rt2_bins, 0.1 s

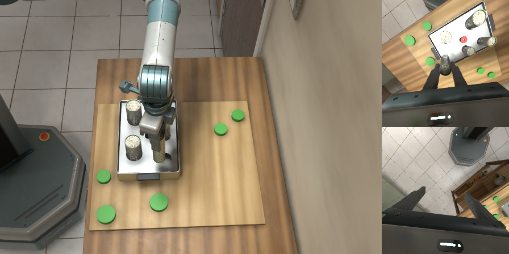R 440 -280 321, 0 0 -100, 0 100 0, 128. L 648 309 212, 1 0 -100, -50 87 0, 35. Base. Camera 1124 -74 1252, -37 39 -85, 68 73 4

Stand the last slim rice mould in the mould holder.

0 128 128 128 128 128 128 0 127 132 123 128 128 128 206 128 128 128
